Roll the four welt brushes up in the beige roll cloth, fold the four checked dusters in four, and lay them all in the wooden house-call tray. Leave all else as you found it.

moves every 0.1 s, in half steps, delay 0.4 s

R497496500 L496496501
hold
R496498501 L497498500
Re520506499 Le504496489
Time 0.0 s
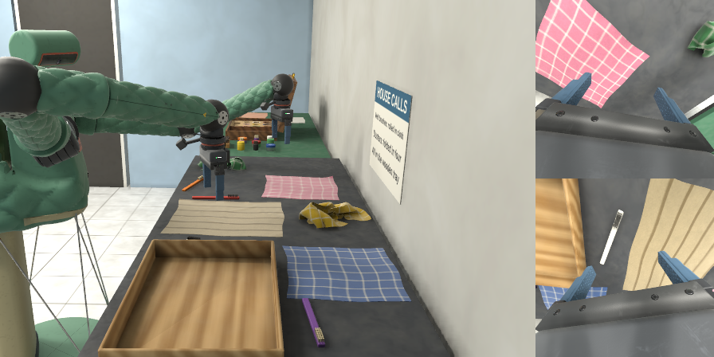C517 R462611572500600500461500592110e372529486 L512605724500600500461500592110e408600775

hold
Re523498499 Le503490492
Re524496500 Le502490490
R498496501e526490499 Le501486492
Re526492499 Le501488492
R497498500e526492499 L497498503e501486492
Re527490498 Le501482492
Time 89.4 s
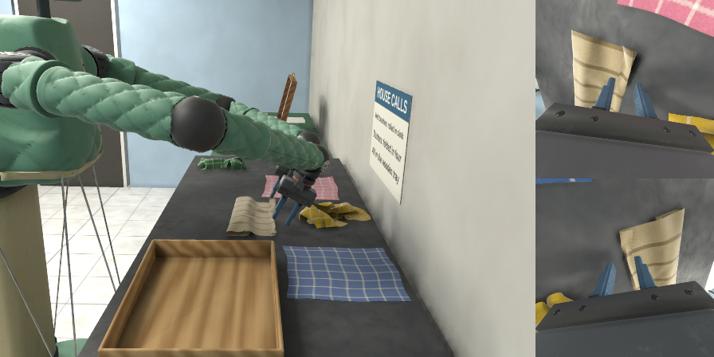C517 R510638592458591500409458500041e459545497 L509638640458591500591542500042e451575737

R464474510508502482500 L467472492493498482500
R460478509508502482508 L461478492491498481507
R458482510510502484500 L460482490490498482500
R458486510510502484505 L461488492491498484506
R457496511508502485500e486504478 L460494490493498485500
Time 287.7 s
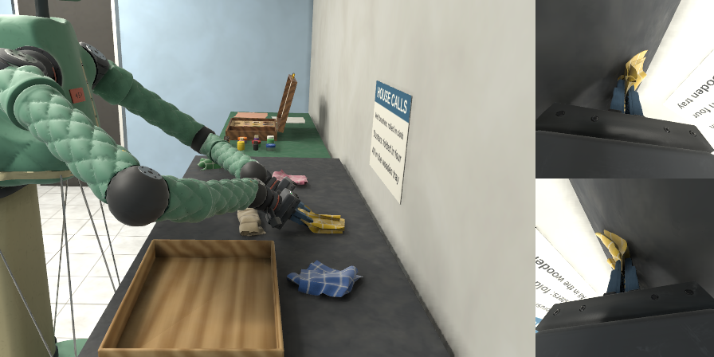C517 R534641594582551525447585500004e434577472 L534641614582551475553415500004e430609739

R495492497 L494494505
R493492501500502500516 L493494501500500500503
R493494504 L492494499
R491494505500500500500 L492494499
R484488503 L484488500
R474482501 L474484501
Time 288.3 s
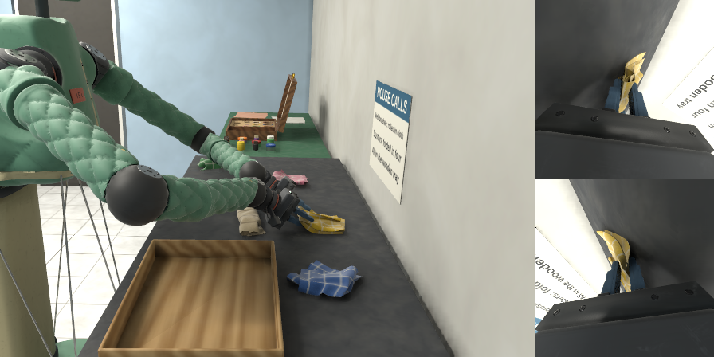C517 R533641594582552525446584500015e434577472 L533641615583551476553415500015e430609740

R467480499e498492494 L467480502
R466480500e499492496 L466480500
R466476503e499494496 L466476500
R464474502e498494494 L465476499
R464474502 L466474500
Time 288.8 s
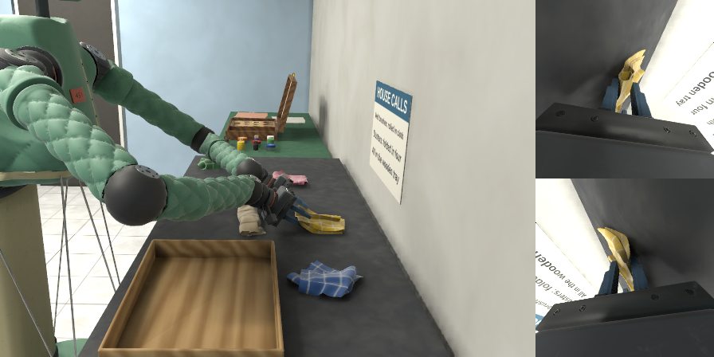C517 R529638594582552524446584500022e432576470 L529639614583551476553415500022e428609742

R466476500 L466474500
R477484501 L477482501
R490490504
hold
L498498501
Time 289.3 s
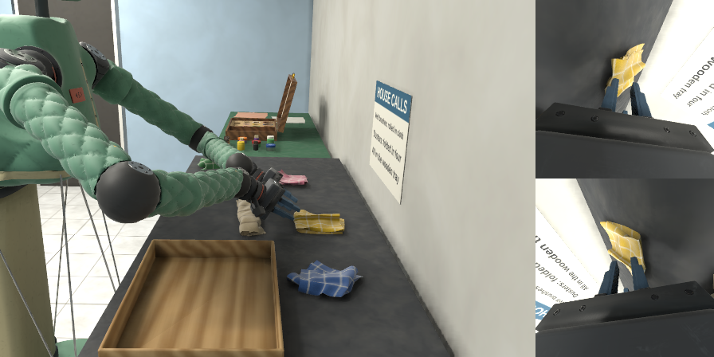C517 R520633594582552524446584500022e430574466 L520633614583551476553415500022e427608744

hold
hold
R497498503 L497496503
R498498504 L498496504
R498498504
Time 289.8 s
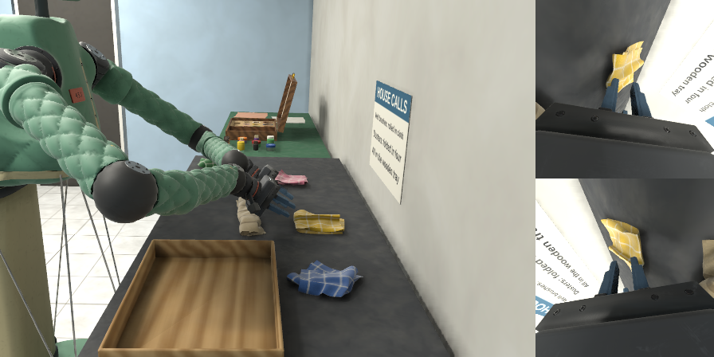C517 R519631594582552524446584500022e430573466 L518632614583551476553415500022e427608744

hold
hold
R494486502498500507505 L492486512501500507505
R490474501498502515509 L486474523502498517509e516466515
R487460503497504524500 L483462536503496524500
R485456505497504530505 L480460544504496529504
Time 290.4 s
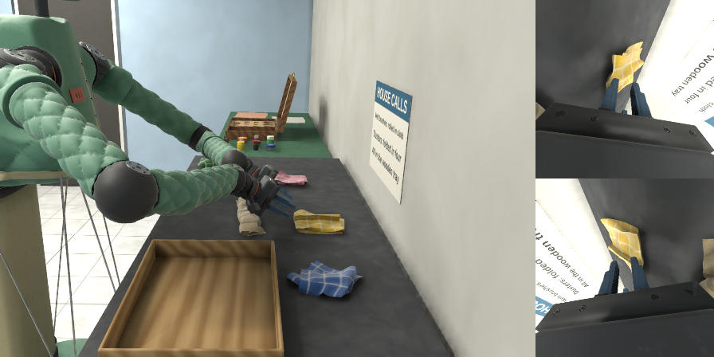C517 R519632594582552524446584500022e430574466 L518632615583551476553415500022e427608745

R484452506496504532500 L477454552503498531500
R481452506496504532504e530440513 L473452558503496534505
R480458507495504531500 L472458562503496531500
R481464506495504528500 L473464560504496529500
R482472507495502525500 L476472564504496526500
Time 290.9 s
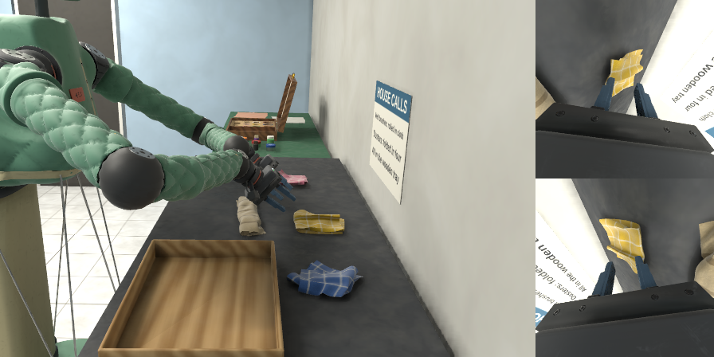C517 R516624595572567521432573500036e435562467 L515624622572566479567426500035e429598752

R482476507496502522503 L476474566504496523503
R482482510494502518500 L472478572504496520500
R482482513494502518500 L473476576506496519500
R482480516494502518500 L472478580506496519500
R480482517493504517503 L472478583506494519503
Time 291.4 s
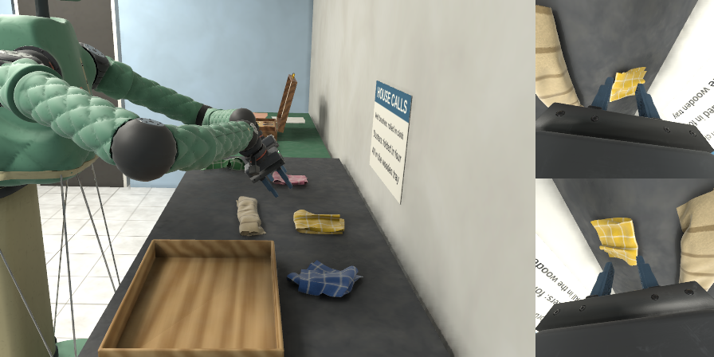C517 R512615596553583517416554500043e440551470 L509615638554583484584445501043e427587762

R482484519493504517500 L471480586504494517500e467462547
R483482520493502517500 L472480590506496516500
R481484521493502517500 L471482592506496516500
R478486524493502517503 L469482596506494516503
R481486524493502514500 L468482594505494515500
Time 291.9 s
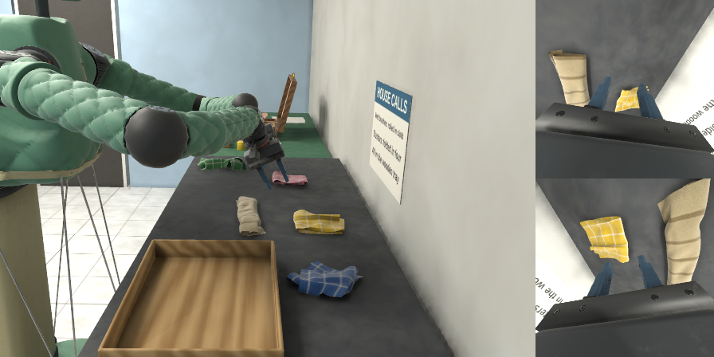C517 R507611600540591511408540500046e446547476 L502610659540591490592460502046e418577775

R481486524493502514500e526492539 L468484594506496513500
R480488526495502512500e525492541 L468486594506496513500
R478490527495502512504e524496540 L468486594503496513503
R478492527496502511500e522500537 L468488591503496513500
R480492528496500511500 L465490591505496512500
